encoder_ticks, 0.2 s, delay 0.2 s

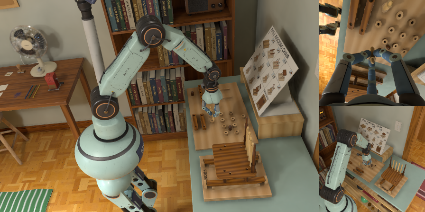R joints -14 33 107 -1 36 20, 470 123 139, 1 1 -100, 100 -10 0, 9, tips 0 -11 146, 12 6 146, -12 7 146. Torso joints 320. Base. Camera 379 -1042 1165, -11 77 -63, 99 2 -15
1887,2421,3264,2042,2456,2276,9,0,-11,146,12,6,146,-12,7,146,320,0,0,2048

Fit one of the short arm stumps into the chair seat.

2041,2372,3268,2051,2506,2041,0,0,2,139,-4,-3,137,4,-2,137,320,0,0,2048
